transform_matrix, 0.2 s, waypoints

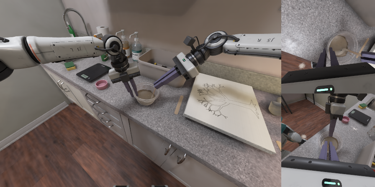R 500 -80 123, -3 71 -70, 100 4 0, 8. L 509 32 53, 3 -26 -97, 12 -96 26, 14. Base. Head 0 45. Camera 151 -1 413, 71 0 -71, 0 -100 0
right matrix: -0.029 0.999 -0.025 0.500 0.700 0.038 0.713 -0.080 0.713 0.003 -0.701 0.123; gripper: 0.008
left matrix: 0.993 0.117 0.030 0.509 0.121 -0.959 -0.257 0.032 -0.001 0.259 -0.966 0.053; gripper: 0.014
base: 0.000 0.000 0.000
head: -0.002 0.785

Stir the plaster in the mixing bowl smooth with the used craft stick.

right matrix: -0.029 0.999 -0.026 0.540 0.706 0.039 0.708 -0.080 0.708 0.002 -0.706 0.123; gripper: 0.000
left matrix: 0.993 0.117 0.032 0.510 0.121 -0.957 -0.262 0.033 0.000 0.264 -0.965 0.054; gripper: 0.000
head: 0.006 0.784
